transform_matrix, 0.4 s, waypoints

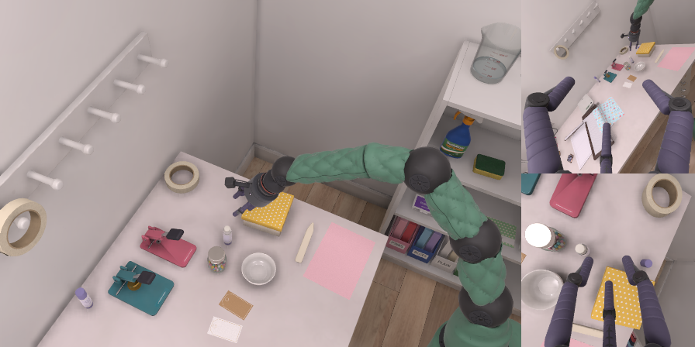R 467 -683 132, 41 -27 -87, 15 -92 35, 50. L 459 23 494, 24 -92 -29, -97 -21 -14, 102. Camera 697 34 1353, -21 -54 -81, -94 33 3
right matrix: 0.900 0.152 0.407 0.467 0.277 -0.923 -0.266 -0.683 0.336 0.353 -0.873 0.132; gripper: 0.050
left matrix: -0.072 -0.968 0.242 0.459 -0.320 -0.208 -0.924 0.023 0.945 -0.144 -0.295 0.494; gripper: 0.102

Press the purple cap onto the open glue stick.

right matrix: 0.799 0.576 0.173 0.432 0.601 -0.779 -0.181 -0.775 0.031 0.248 -0.968 0.105
left matrix: -0.073 -0.967 0.242 0.458 -0.320 -0.207 -0.925 0.023 0.945 -0.145 -0.294 0.494
